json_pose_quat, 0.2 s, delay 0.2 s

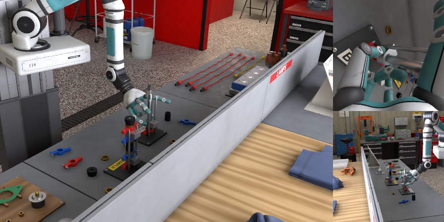R 454 310 905, 75 16 -64, 39 -89 24, 92, tips 0 -25 147, 108 -35 132, 67 92 131, -13 18 147, 20 7 93. Camera 1576 -612 1670, -66 60 -44, 65 75 5
{"arm": {"position": [0.454, 0.310, 0.905], "rotation": [0.022, 0.875, 0.236, 0.422], "gripper": 0.092, "thumb": [0.000, -0.025, 0.147], "index": [0.108, -0.035, 0.132], "middle": [0.067, 0.092, 0.131], "ring": [-0.013, 0.018, 0.147], "little": [0.020, 0.007, 0.093]}}

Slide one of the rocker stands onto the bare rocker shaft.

{"arm": {"position": [0.453, 0.309, 0.887], "rotation": [0.021, 0.875, 0.236, 0.422], "gripper": 0.077, "thumb": [0.000, -0.022, 0.145], "middle": [0.067, 0.092, 0.132], "ring": [-0.008, 0.010, 0.143]}}
